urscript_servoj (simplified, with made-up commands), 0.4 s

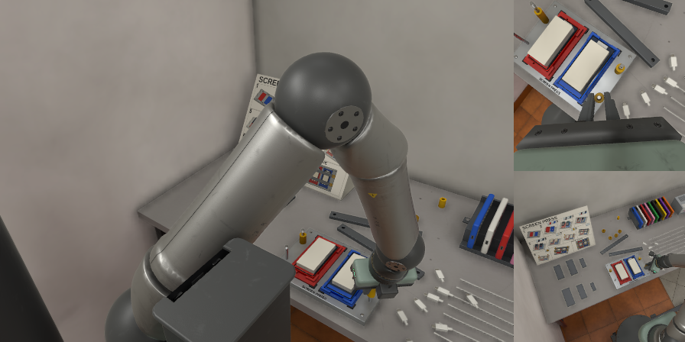R joints 134 33 14 125 45 22 -114, -114 -420 60, 26 -31 -91, -76 -65 0, 17. Torso joints 526. Camera -318 177 757, 54 -64 -55, -79 -62 -5
servoj([2.3309, 0.5696, 0.2497, 2.1777, 0.7830, 0.3794, -1.9918])
rq_move(215)
set_torso([0.526])

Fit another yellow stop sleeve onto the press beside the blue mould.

servoj([2.3451, 0.5980, 0.2659, 2.1762, 0.7960, 0.3538, -2.0155])
rq_move(225)
